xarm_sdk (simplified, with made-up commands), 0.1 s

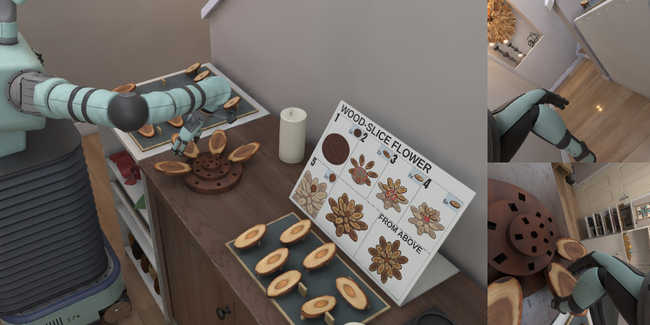R 432 -388 874, 6 39 -92, -96 -24 -17, 47, tips 12 12 104, 17 71 107, 4 71 105. L 179 491 809, 0 0 -100, -100 0 0, 81, tips 13 10 103, 18 -89 104, 3 -90 105. Base. Camera -77 -1558 1816, 40 67 -62, 85 -52 -1
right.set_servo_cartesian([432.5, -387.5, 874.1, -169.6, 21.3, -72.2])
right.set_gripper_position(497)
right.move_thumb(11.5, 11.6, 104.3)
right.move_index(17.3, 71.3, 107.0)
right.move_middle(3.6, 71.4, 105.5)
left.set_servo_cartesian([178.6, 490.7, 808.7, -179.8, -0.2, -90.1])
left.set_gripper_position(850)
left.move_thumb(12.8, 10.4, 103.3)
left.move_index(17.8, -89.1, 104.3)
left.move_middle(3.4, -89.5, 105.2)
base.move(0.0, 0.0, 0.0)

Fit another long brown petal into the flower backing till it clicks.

right.set_servo_cartesian([435.1, -385.3, 870.5, -175.0, 20.9, -73.6])
right.set_gripper_position(340)
right.move_thumb(12.7, 36.8, 98.4)
right.move_index(17.6, 64.2, 106.8)
right.move_middle(3.9, 53.9, 101.6)
left.set_servo_cartesian([178.5, 490.6, 808.8, -179.8, -0.3, -90.1])
left.move_thumb(12.7, 10.3, 103.3)
base.move(0.1, 0.1, 0.0)
